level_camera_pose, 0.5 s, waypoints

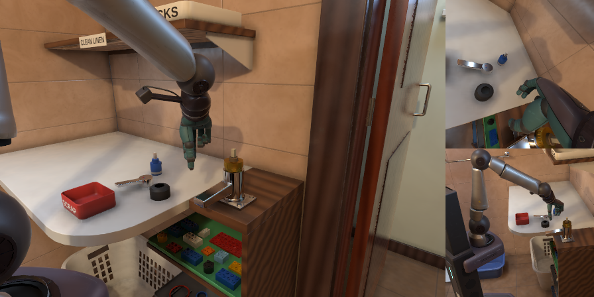R -83 220 632, 0 100 0, -14 0 99, 56, tips 15 11 125, 24 82 125, 6 83 125, -10 40 66, -21 39 59. Base. Camera 327, 0 29 96, 100 1 0
R479555408500600500486500599056t500500500i500500500m500500500r500500500l500500500 B500500500

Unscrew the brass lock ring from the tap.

R506549405500600500503500600056
